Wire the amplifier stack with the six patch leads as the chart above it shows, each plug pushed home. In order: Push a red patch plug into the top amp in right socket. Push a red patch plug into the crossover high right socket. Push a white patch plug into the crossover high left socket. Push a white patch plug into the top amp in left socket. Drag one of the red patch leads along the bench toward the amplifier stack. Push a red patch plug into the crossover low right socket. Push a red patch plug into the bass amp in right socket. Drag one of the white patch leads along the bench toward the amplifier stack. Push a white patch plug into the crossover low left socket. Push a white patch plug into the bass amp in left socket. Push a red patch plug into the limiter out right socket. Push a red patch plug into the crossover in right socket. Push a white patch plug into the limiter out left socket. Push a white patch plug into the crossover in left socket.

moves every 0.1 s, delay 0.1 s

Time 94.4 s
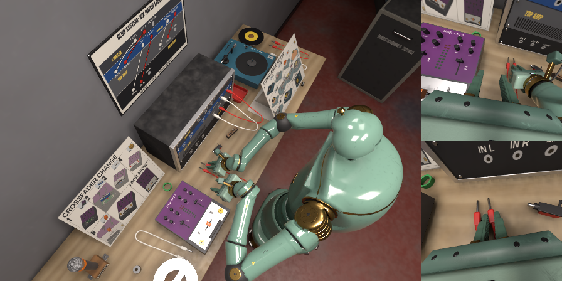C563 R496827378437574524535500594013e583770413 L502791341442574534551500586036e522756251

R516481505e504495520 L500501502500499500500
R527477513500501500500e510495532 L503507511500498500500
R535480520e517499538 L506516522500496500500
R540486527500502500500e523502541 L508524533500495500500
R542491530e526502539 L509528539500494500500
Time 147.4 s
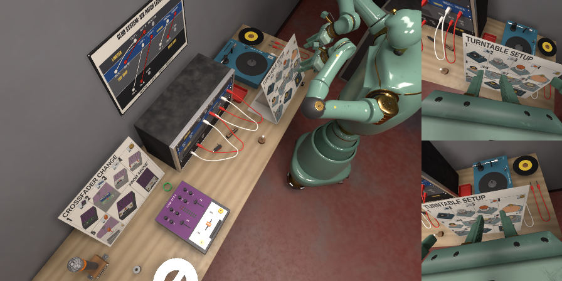C563 R622746518445579527544501590036e669706574 L607745478444579526543500590036e603720403

B495443509
B495445509
B495446509
B495447509
B495450508
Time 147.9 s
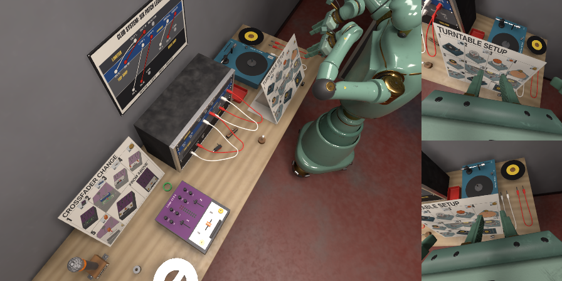C563 R633746542444579525541501591036e678706599 L620745501444579524540500592036e618720426

B495452508
B495454508
B496456507
B496458507
B496461507
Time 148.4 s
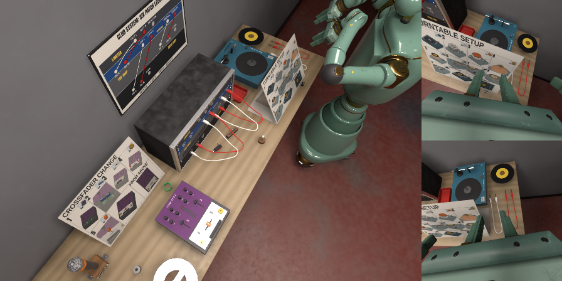C563 R642746562443579523538501592036e685706620 L630745520443579523537500593036e630720446

B496462506
B497465506
B497468505
B497471505
B497473505
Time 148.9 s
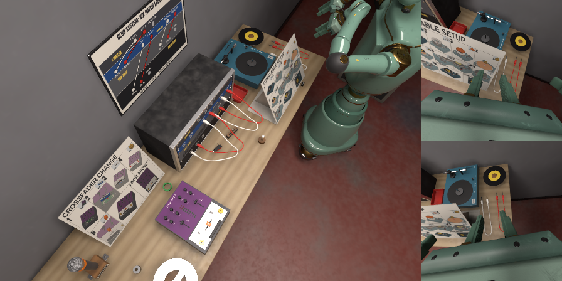C563 R648746578442579522536500593036e690706636 L637745536442579521535500594036e638720460

B497476504
B498479503
B498482503
B499485503
B499488502
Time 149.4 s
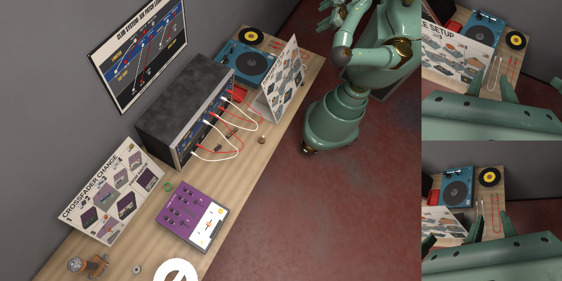C563 R651746586442579521535501594036e693706645 L641745544442579521534500594036e643720469

B499491501
B499494501
hold
hold
hold
